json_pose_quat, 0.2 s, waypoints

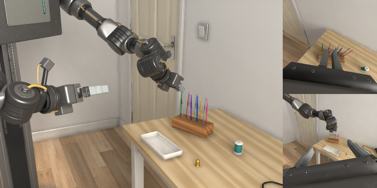R 556 -220 287, 19 97 -15, 93 -13 34, 110. L 672 221 189, 28 76 -59, 94 -35 0, 13. Camera 1032 -848 543, -42 85 -32, 90 44 0
{"right": {"position": [0.556, -0.220, 0.287], "rotation": [0.323, -0.491, -0.577, -0.568], "gripper": 0.110}, "left": {"position": [0.672, 0.221, 0.189], "rotation": [0.257, -0.732, -0.510, -0.371], "gripper": 0.013}}

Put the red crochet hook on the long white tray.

{"left": {"position": [0.679, 0.240, 0.188]}}
